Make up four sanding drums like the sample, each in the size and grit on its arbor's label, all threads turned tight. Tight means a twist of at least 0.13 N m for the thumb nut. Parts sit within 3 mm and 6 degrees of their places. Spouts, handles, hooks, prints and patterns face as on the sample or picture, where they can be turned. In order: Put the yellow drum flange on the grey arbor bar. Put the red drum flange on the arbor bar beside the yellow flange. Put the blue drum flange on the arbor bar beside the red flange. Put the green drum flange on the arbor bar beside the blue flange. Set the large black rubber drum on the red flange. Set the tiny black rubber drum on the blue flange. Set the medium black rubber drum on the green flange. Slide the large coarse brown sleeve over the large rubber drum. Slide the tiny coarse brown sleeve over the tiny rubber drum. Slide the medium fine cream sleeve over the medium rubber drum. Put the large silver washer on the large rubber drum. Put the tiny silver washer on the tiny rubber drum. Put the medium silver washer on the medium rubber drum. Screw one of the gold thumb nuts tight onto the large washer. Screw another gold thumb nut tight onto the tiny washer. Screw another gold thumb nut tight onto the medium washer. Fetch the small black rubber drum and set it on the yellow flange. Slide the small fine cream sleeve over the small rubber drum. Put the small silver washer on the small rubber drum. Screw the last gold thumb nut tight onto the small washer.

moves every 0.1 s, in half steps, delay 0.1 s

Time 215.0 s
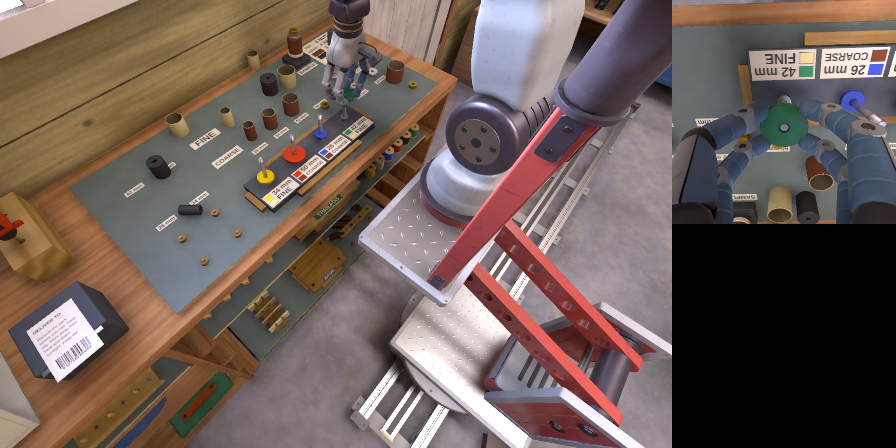C560 R507628417500600499434500425027t518479646i518522646m482521646r482479646e543488376

R500526500i501482493m501481493r501519493
R500542500i501481493m501481493r501519493
R500550500i501482494m501481493r501519493
R500548500i501482494m501481493r501519493
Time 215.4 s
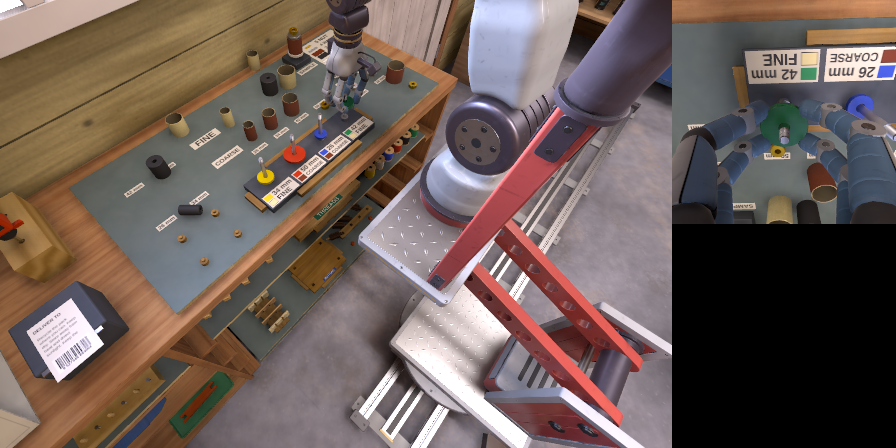C560 R507634417500600499434500425027t518479646i518522646m482521646r482479646e539490380

R500540500i501482494m501481493r501519493
R500530500i501482494m501481493r501519493
R500518500i501482494m501481493r501519493
R500510500i501482494m501481493r501519493
